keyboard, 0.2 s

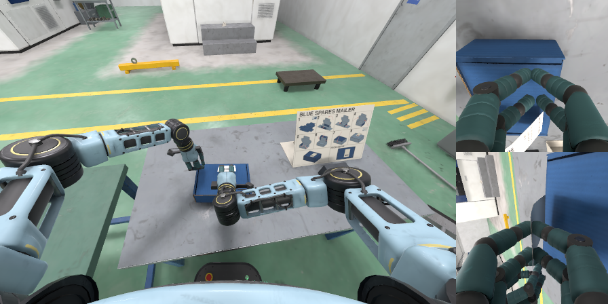R -5 530 342, -1 50 87, 1 87 -50, 0, tips 19 -5 130, 19 5 130, -19 6 130, -19 -4 131. L -132 572 394, 20 98 -1, -1 1 100, 0, tips 19 6 132, 19 -7 132, -19 -4 131, -19 13 132. Base. Head 0 50. Camera 704, 0 77 64, 100 0 0

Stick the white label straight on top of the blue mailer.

R> f12 s5 thumb 0 1 -1 index 0 -1 -2 middle 0 -1 -2 ring 0 1 -2 L> d36 w4 j6 ring 0 -3 0
